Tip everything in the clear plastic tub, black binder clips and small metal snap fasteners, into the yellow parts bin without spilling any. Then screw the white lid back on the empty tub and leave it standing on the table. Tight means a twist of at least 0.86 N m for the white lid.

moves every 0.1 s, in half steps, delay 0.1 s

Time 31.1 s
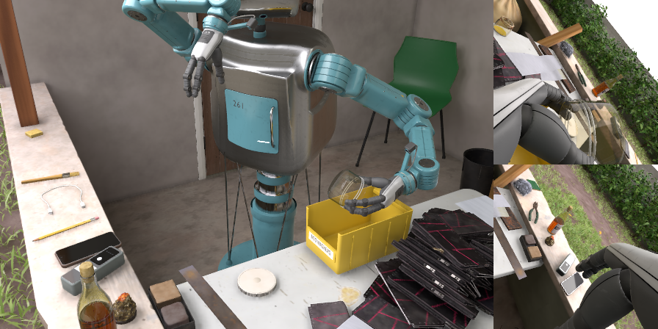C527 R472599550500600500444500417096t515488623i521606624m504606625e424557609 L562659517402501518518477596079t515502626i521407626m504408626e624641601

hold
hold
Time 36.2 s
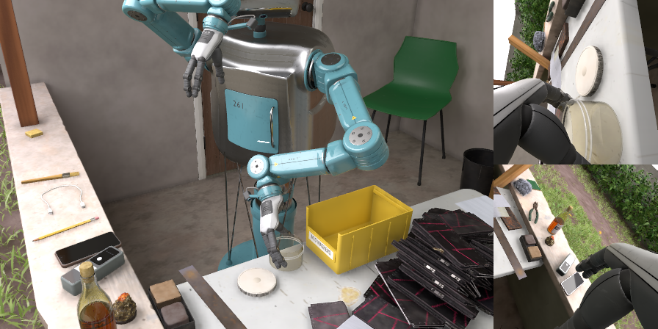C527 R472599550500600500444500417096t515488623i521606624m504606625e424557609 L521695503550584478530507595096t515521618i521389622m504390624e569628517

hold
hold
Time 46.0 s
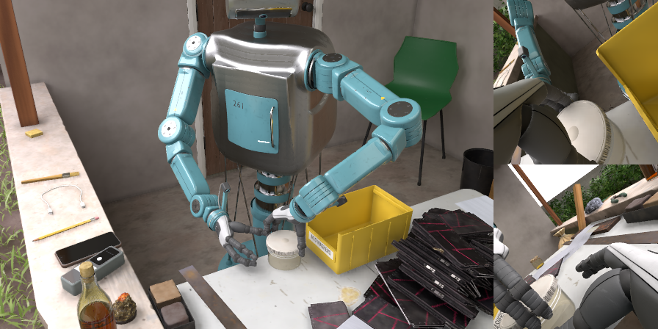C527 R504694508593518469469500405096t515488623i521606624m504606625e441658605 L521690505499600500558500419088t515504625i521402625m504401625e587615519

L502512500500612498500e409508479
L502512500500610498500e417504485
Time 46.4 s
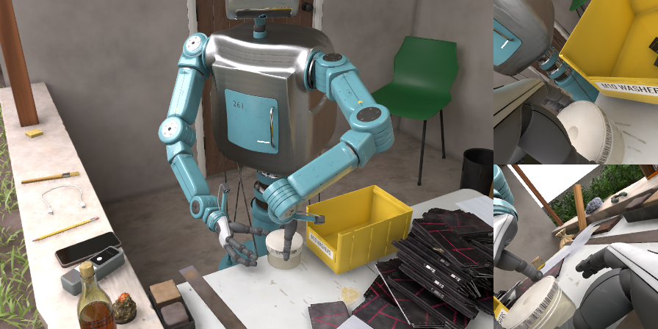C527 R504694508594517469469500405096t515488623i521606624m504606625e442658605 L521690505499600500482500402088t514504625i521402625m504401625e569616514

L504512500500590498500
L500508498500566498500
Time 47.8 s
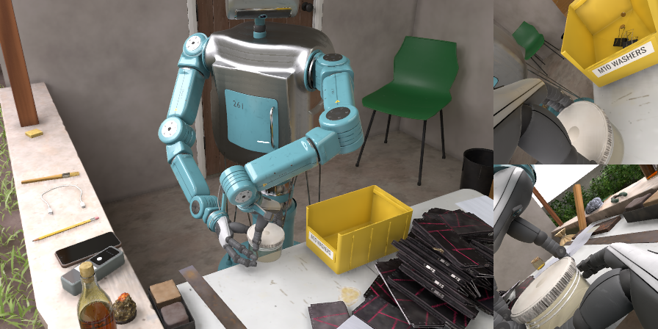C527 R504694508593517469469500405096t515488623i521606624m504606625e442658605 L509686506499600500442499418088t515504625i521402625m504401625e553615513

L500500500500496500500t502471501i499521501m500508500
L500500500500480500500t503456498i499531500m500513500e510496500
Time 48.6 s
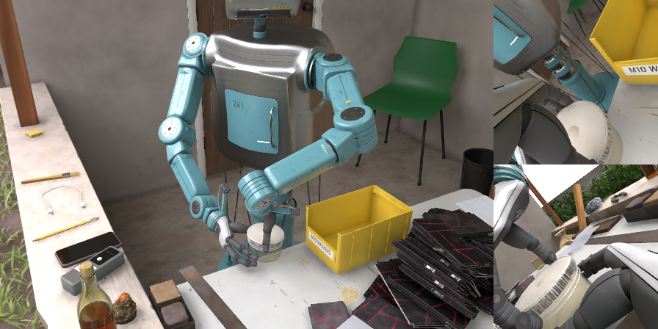C527 R504694508593517469469500405096t515488623i521606624m504606625e442657605 L509686507500600499495499400086t515502625i521402625m504401625e562615513

R528506491t500504501i500497501m500496500e529492483 L500500500502458502500
R534508489i500495501m500495500e539488479 L500500502500478500500
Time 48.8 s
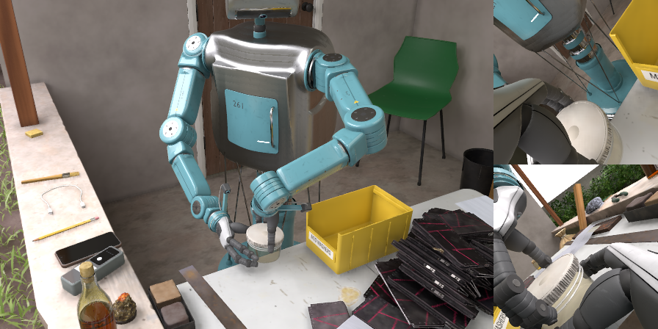C527 R506694507594517469469500405096t515488623i521606624m504606625e443657604 L509686507500600499519500402086t515502625i521402625m504401625e568616514

R532504489m500495500e539488481 L500500500500494500500
R520502493t500504501i500494500m500495500e524494489
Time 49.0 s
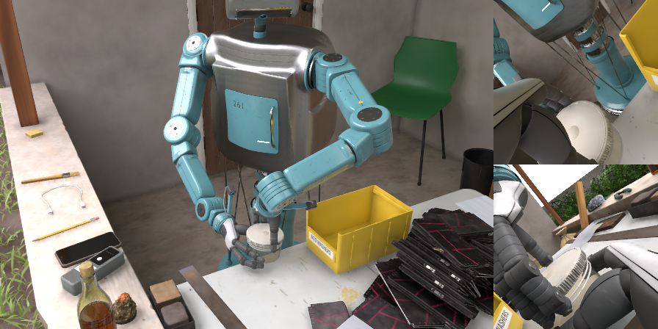C527 R509695506594517469469500405096t515491624i521603625m504603625e447656602 L509686507500600500528500404086t515502625i521402625m504401625e570616514

Rt500502500i500501500m500495500
Ri500501500m500495500
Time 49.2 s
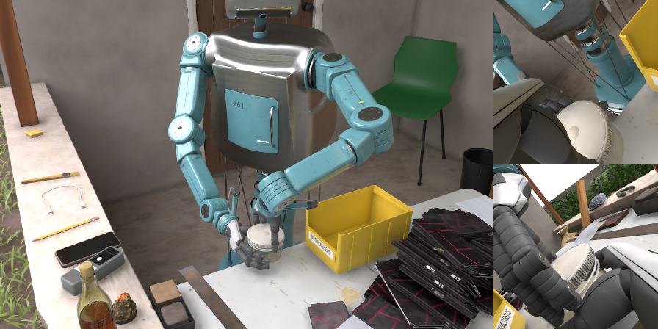C527 R511695505593517469469500405094t515491624i521600625m504601625e450655601 L509686507500600500528500404086t516503625i521402625m504402626e571616514

Rm500495500
R502500500m500495500 L498498502
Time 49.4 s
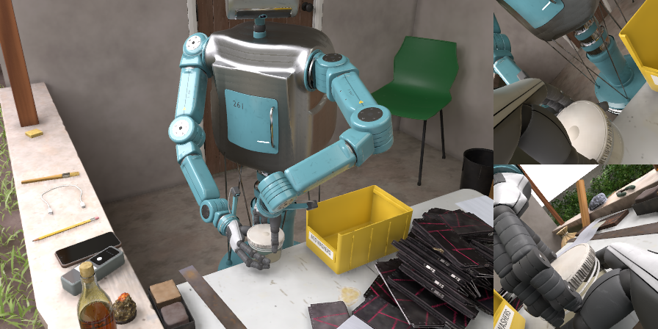C527 R511696505594517469469500405093t515492624i521602625m504597625e450655601 L509686507500600500528500404086t516502625i521402625m504402626e571616514

Rt500501501m500495500
Rm500495500
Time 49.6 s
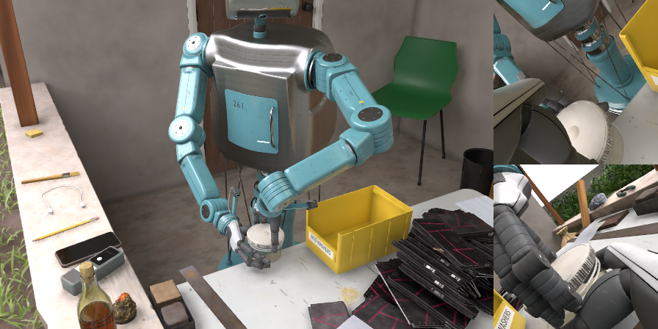C527 R512695505594517469469500405091t515492624i521602625m504594625e450655601 L509686507499600500528500404086t516502625i521402625m504402626e571616514

Rm500495500
Rt500503501m500495500
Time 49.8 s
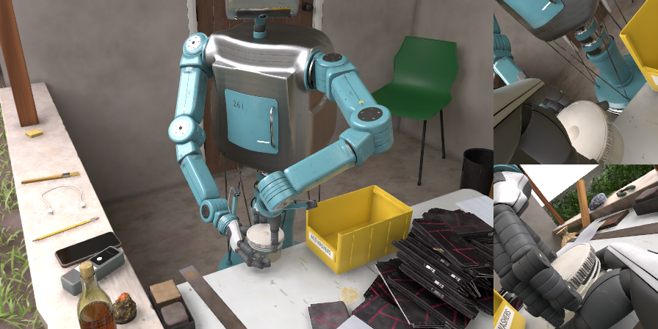C527 R511695505594517469469500405092t515490624i521602625m504592625e450655601 L509686507500600500528500404086t516503625i521402625m504402626e571616514

Rt500514503i500491502m500497500
Rt501532504i499480503m500492499
Rt502548501i499470502m500486498 L500500502500506500500
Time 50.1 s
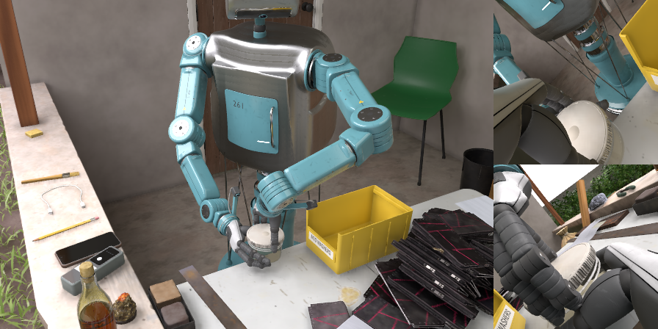C527 R511696505594517469469500405091t515490624i521601625m504590625e450655601 L509686507500600500528500404086t516503625i521402625m504402626e571616514

Rt502547499i499471501m500484497 L500500502500522500500
Rm500483498 L500500502500544500500e460496495
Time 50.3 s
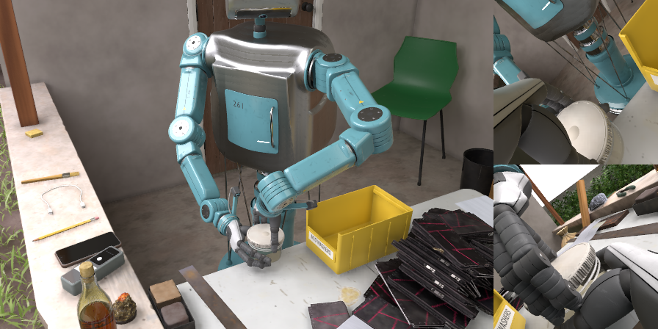C527 R512696505593517469469500405080t515498625i521596626m504590625e450655601 L509686506500600499526499404086t516503625i521402625m504402626e570616514

Rm500483497 L500500502502570500500
Rt501538498 L500500502502580500500t500454496
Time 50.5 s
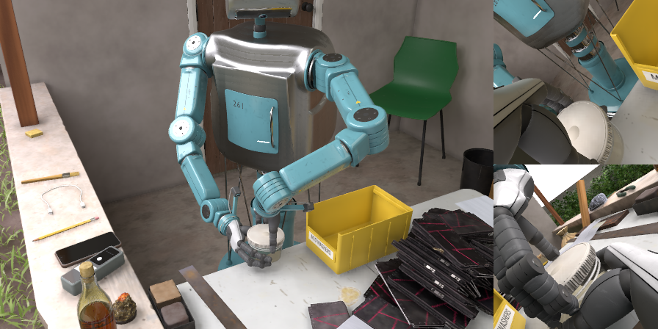C527 R512696505593517469468500405073t515502626i521592626m504589625e450655601 L509686506499600499512499401086t517503625i521402625m504402626e567616514

L498500502502570500500
L500500502500556500500e458494496
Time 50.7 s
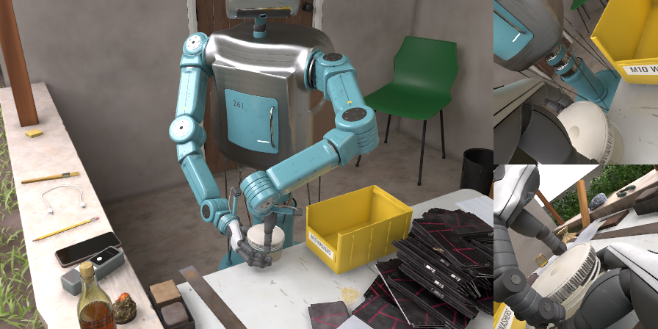C527 R512696505593517469469500405073t516502625i521592626m504589625e451655601 L509686506499600499484499401086t517503625i521402625m504402626e560616513

L500500500502548500500
L498498500502544498500
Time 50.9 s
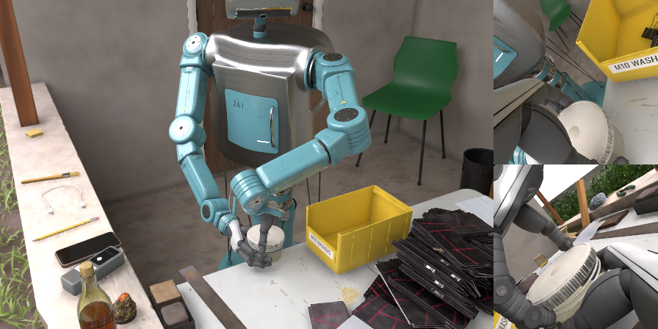C527 R512696505593517469468500405073t516503625i521592626m504589625e450655601 L509686506499600499464499407086t517503625i521403625m504403626e556615513

L498498498502540498500
L500498498502534498500t498453496m501513500
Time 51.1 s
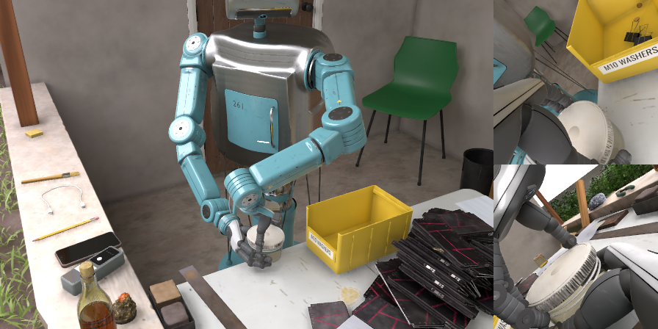C527 R512696505593517469468500405073t516503626i520592626m504589625e450656601 L509686506499600500450499413086t518503625i520402625m503403626e553615513

L500500500502522500500
Rt499536498i500477501 L500500500
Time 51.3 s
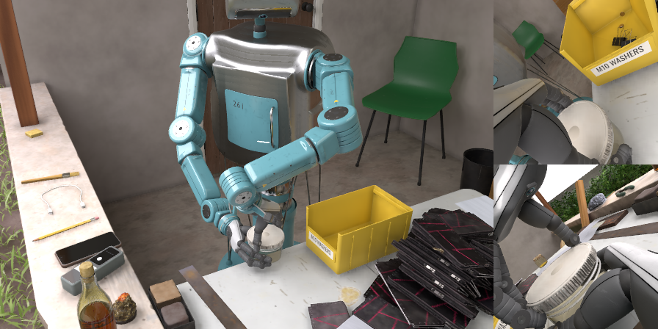C527 R512695505593517468468500405072t516503626i520592626m504589625e450656601 L509686505499600500441499420086t518503625i520402625m503403626e551615514

Lt496453495
hold
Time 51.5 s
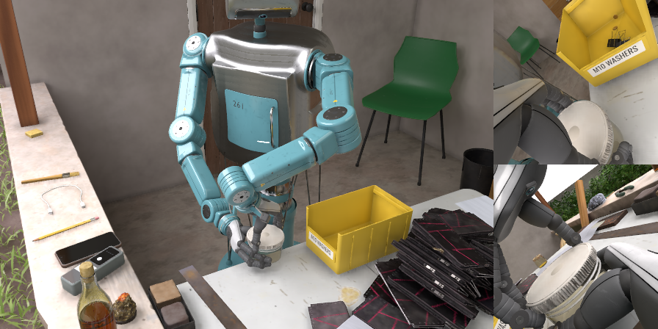C527 R512696505593517468468500405072t516503626i520592626m504589625e450656601 L509686505498600500438499422086t518503625i520402625m503403626e551615514

R500500502 L502498502500506498500
L502498502500520498500
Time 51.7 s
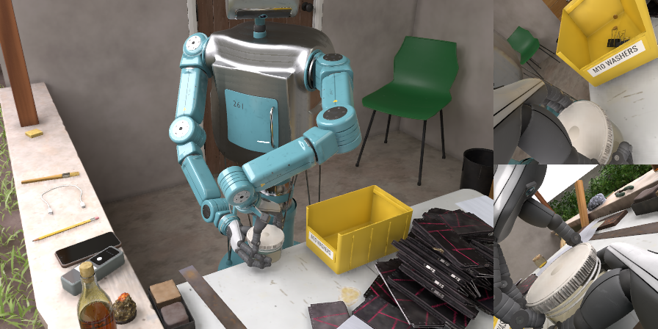C527 R512696505593517468467500405072t516503626i520592626m504589625e450656601 L509686505498600500438499422086t517503625i520402625m503402626e551615514

Rt498536499 L500500500502534498500t496454495i501533499m502514499
L498500498502542498500
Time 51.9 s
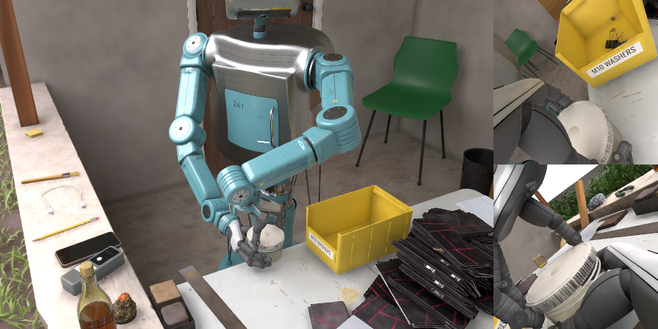C527 R512696505593517468468500405072t516503626i521592626m504589625e450656601 L509686505499600500434499425086t517503624i520402625m503402626e551615514

L500498498500542500500e484488499
L500498496500544500500t491454496
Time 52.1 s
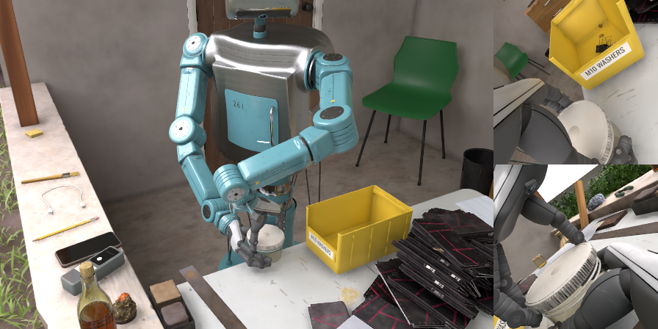C527 R512696505593517467467500406074t516502626i520592626m504589625e451656601 L508686505499600500425499434085t520502624i520402625m503403626e549615514

L500498496500540498500
Rt497538498m500483498 L500498498500528498500t485454495
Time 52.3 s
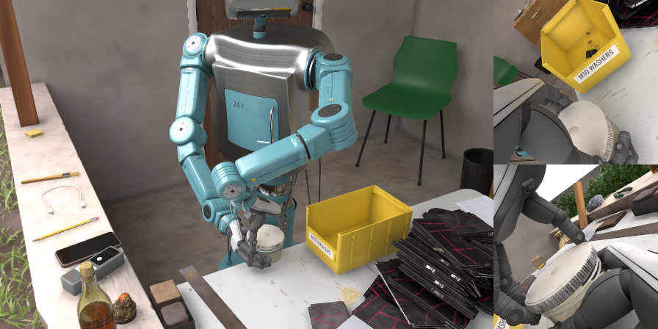C527 R512696505593517466466500406074t516502626i520592626m504589625e451656602 L508686505498600500417499444083t524502624i520403625m502404626e548613514

L498498500t483454495
hold
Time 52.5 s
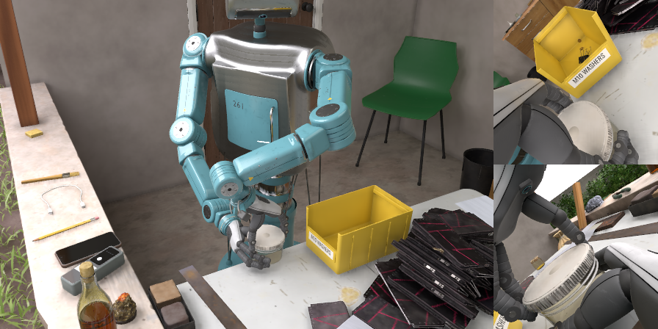C527 R511696505592517466465500406074t515502626i520592626m504590625e451657602 L509686504499600500413499451083t523502625i520403625m503404626e547613514

Rt500536498m500480497
L496498502500512500500t486454495m503513500
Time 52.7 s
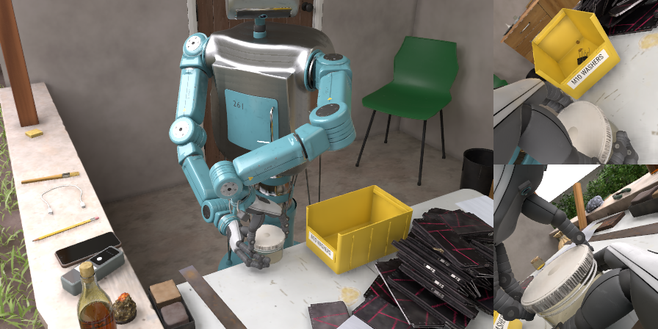C527 R511696505592517466466500406074t513503626i521592626m504590625e451657602 L509686504499600500412500452084t519502625i521403625m503403626e547613514

L496498502500526500500
L496498500500534500500
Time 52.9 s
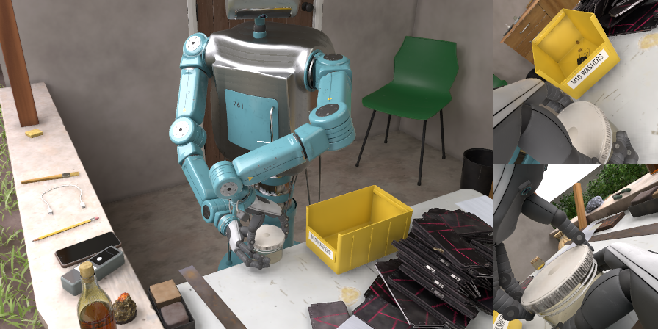C527 R511696505592517466465500406073t514503626i521592626m505590625e451657602 L509686504500600500412500453084t519502625i521403625m503403626e547613514

L496498500500528500500t485454494i501532500
hold
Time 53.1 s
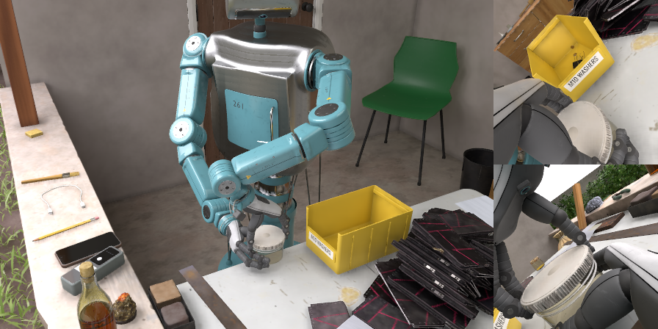C527 R511696505592517465465500406073t514503626i520592626m505590625e451657602 L509686504500600500408500460083t521502625i520403625m503403626e546613514

Lt482455494
L498498504500512502500t481455494
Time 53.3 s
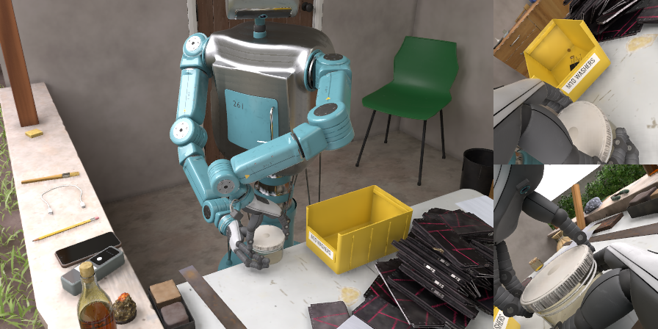C527 R511696504592517464464500407074t515503626i520592626m505590625e451657603 L509686504500600500407500463083t521501625i520403625m503403626e546613514

hold
Lt480454493i503533500m504513499
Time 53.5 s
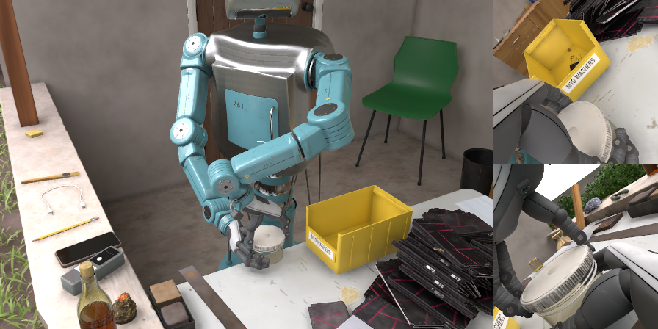C527 R511696504592518464464500407074t515502626i520592626m505590625e451657603 L509686504500600500407500463083t521501625i520403625m503403626e546613514

Rt499524500i500486501m500487499
Rt500505501i500497501m500497500 Lt479454493
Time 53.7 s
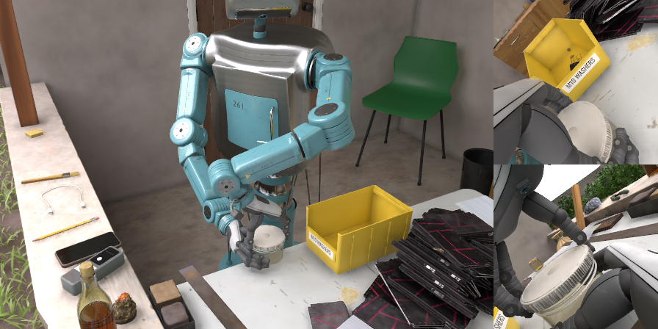C527 R511696504592518464464499407074t515502626i520592626m505590625e451657603 L509686504500600500407500463083t521501625i520403625m503403626e546613514

Rt500499500i500501500m500501500
Rm500501500 L498498502
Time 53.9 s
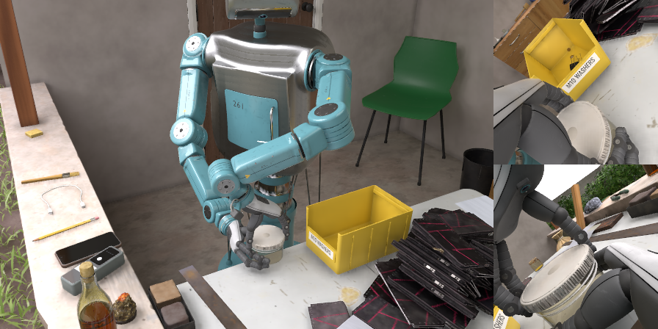C527 R511696505592518464464500407077t515500625i521593626m505591625e451657603 L508686504500600500407500463083t516501625i522403625m505402626e546613514

Rt500503501i500500501m500501500 Lt495456495i498530500m501516500
Rt500503501i500500501m500503500 Lt507458497m498517499
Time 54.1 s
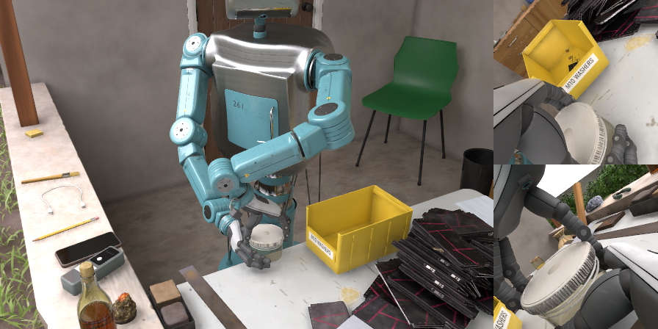C527 R512696505592517466466500406083t515495625i521595626m505592625e451657602 L508686504499600500406499465082t499500622i526405625m508400626e546612514

Ri500500501 Lt512458498m497518499
Rt500506502i500497501 Lt514458498
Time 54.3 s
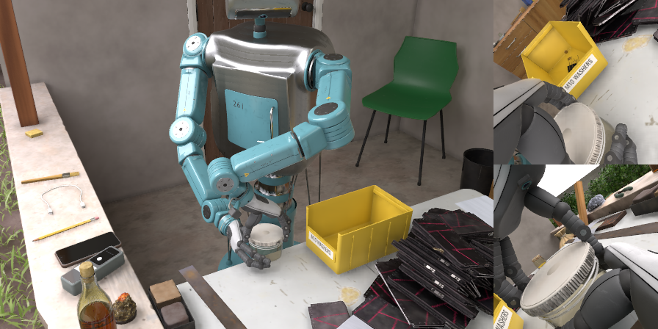C527 R512696505593518467467500406088t515493624i521599626m505593625e451656602 L508686504499600500406499466082t497499622i526405625m509400626e546612514

R500496500t500505502i500499501m500504500 Lt514457498i495529499
R498496498t500502500i500502499m500512500 Lt514456497m497517499
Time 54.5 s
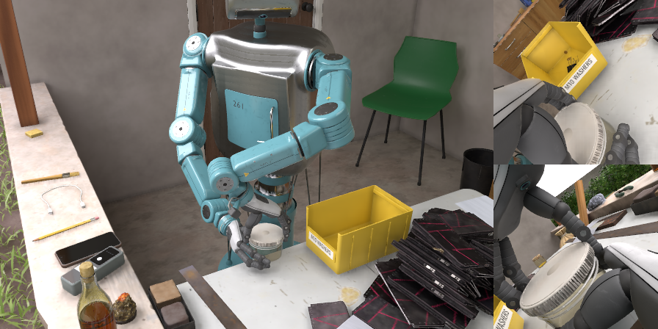C527 R511696505593518468468500405091t514491624i521600626m505594625e450656601 L508686504499600500406499467082t501500623i526405625m508401626e546612514

R492496496t501502500i501504499 Lt514456497
R484494499t501500500i501504499
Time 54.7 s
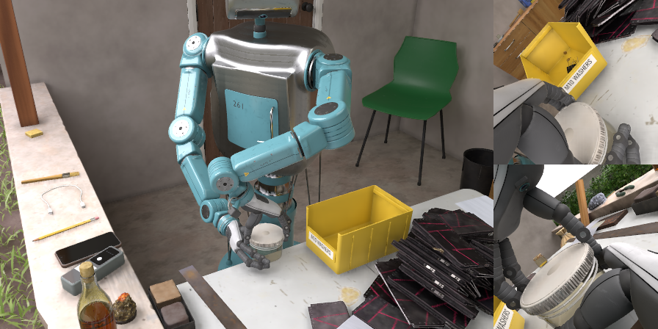C527 R511696505593517469468500405094t514491624i521602625m505598625e450655601 L508686504499600500405499468083t506501624i524405625m507401626e546612514

R472492507t502498500i501505499 Lt509455496
R451484514
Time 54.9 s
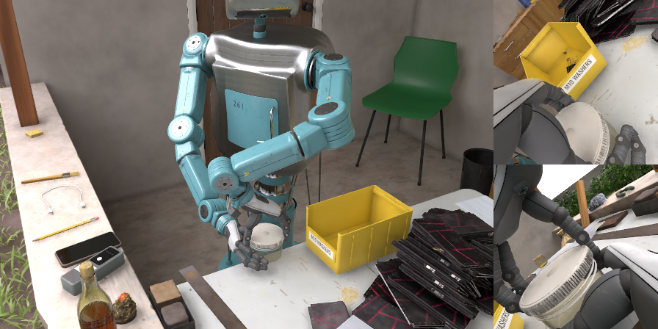C527 R510695505594517469469500405096t515491624i521605624m505606625e449655601 L508686504499600500405499468083t511502624i523405625m505402625e546612514

R435478520t501498499 Lt507454496m499514500
R429478523t500498499
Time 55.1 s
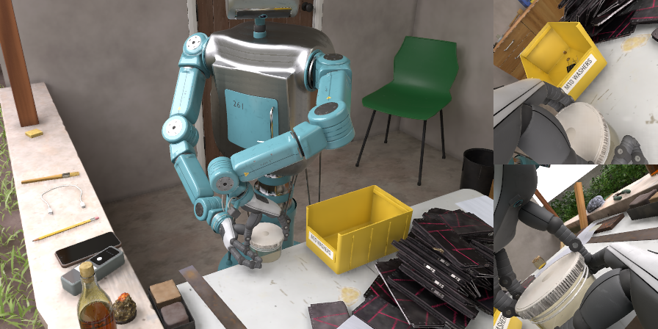C527 R505694507593517469469500405096t516490624i521606624m505606625e443656603 L508686504499600500405499468083t512502624i523404625m505403625e546612514

R437482524i500501499e431486521
R453486516t499499500i500501500
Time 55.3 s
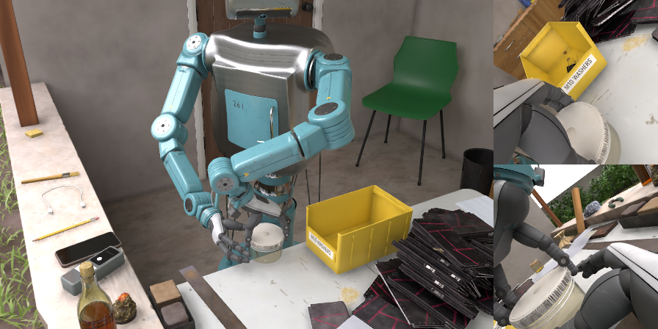C527 R498691509593518469468500405096t516489623i521605624m505606625e434655606 L508686504499600500405499468083t514502624i523404625m504403625e546612514

R472490511
R488496506
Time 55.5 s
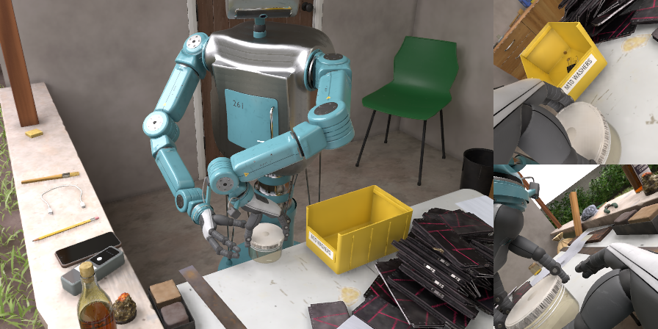C527 R492690511593518469468500405096t516488623i521604625m505606625e428653608 L508686504499600500405499468083t515502625i522404625m504403626e546612514

hold
R500500500 Lt505454496i497531500
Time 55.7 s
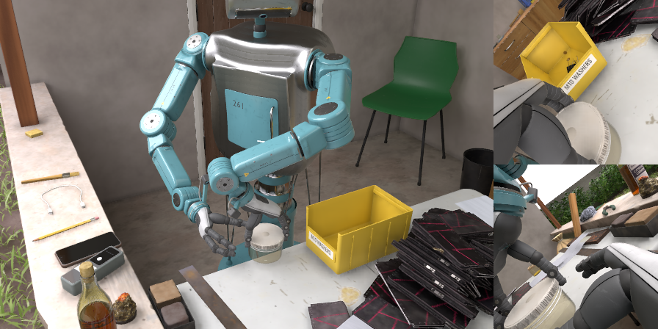C527 R491689512593518469468500405096t515488623i521606624m505606625e427653608 L508686504499600500405499468083t515502625i522404625m504403626e546612514

hold
L504500498t505459497i498528500m500512500
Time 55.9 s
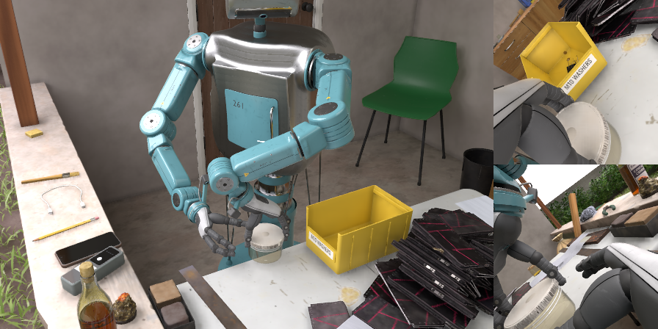C527 R491689512593517469469500405096t515488623i521606624m505606625e427653608 L508686504499600500405499468083t515502625i522404625m504403626e546612514

L516500493500498500500t503465499i499524501m501510500
L531504487500494500500t501470500i499522501m501508500
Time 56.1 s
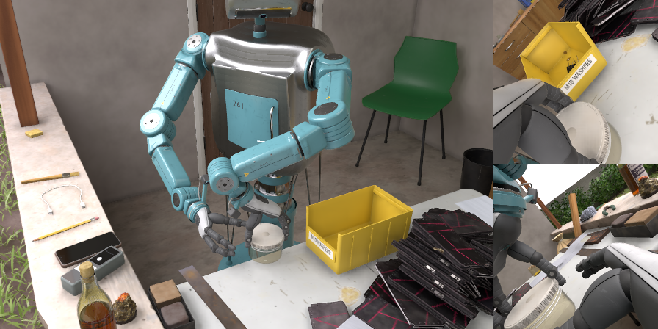C527 R490689512593517469469500405096t515488623i521606624m505606625e426653608 L508686504499600500405499468083t517502625i521403625m503403626e546612514

L541512484500488500500t500473500i499519501m501507500
L541518482500484500500t500475501i499518501m501506500
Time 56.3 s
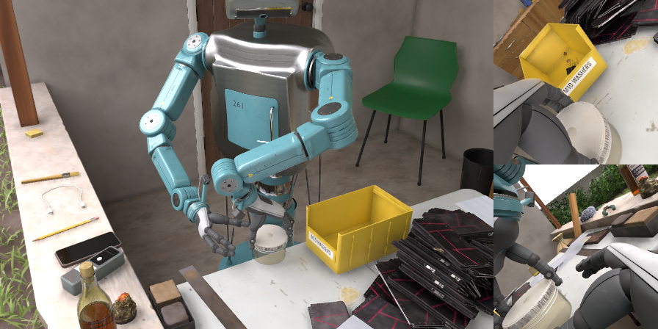C527 R491689512593517469469500405096t515488623i521606624m505606625e427653608 L511686502499600500406499466084t518502625i521403625m503403626e549612514

L531516485500486500500t499476501i499517501
L518514491500492500500t500485501i499511501m501504500
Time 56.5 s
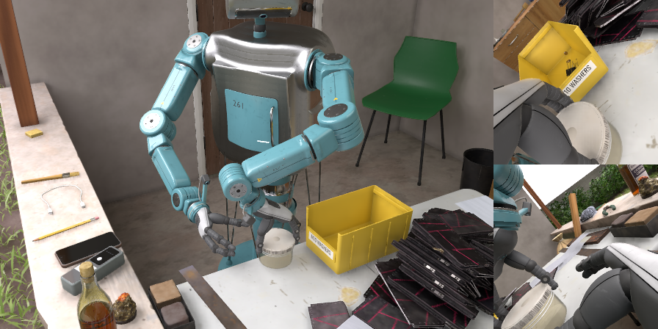C527 R491689512593517469469500405096t515488623i521606624m505606625e426653608 L516688501499600500408499460084t517502625i521403625m503402626e553613513

L508510496t500496501i500502501m500501500
L502506500t501500500i500499500m500499500
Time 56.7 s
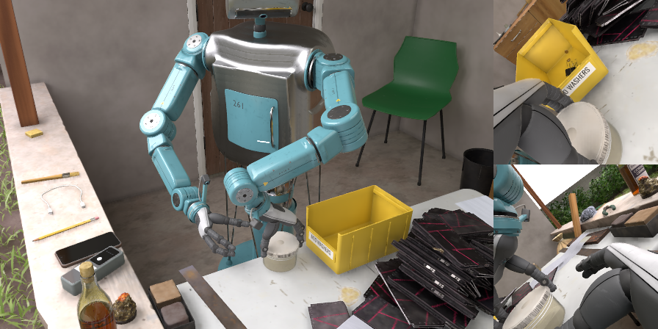C527 R491689512593517469469500405096t515488623i521606624m505606625e426653608 L518690499499600500410499457085t516503624i521403625m504402626e554614513

Lt501501500i500499500m500499500
L500502500t501501500i500499500m500498500
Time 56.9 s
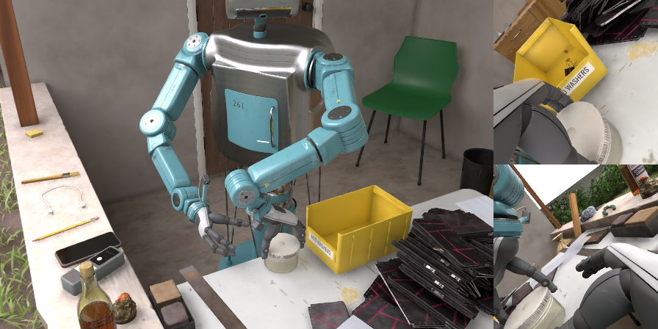C527 R491689512593517469469500405096t515488623i521606624m505606625e427653608 L518690499499600500410499457089t517505624i521401624m504401626e554614513

Lt501501500i500498500m500497500
Lt500506499i500495500m500493500
Lt499512497i500488497m500488497
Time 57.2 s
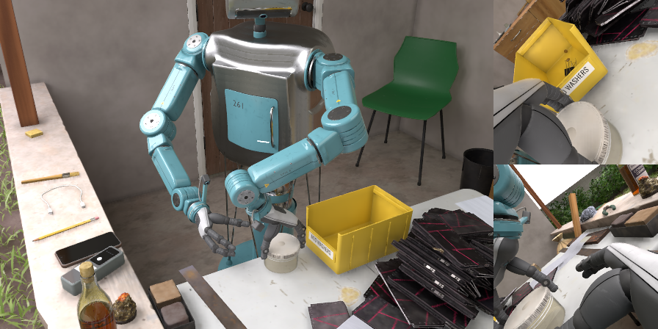C527 R491689512593517469469500405096t515488623i521606624m505606625e427653608 L518690499499600500410499457092t517506624i521399624m504399626e554614513

Lt498513495i500489496m500489496
Lt499508497i500494497m500494497
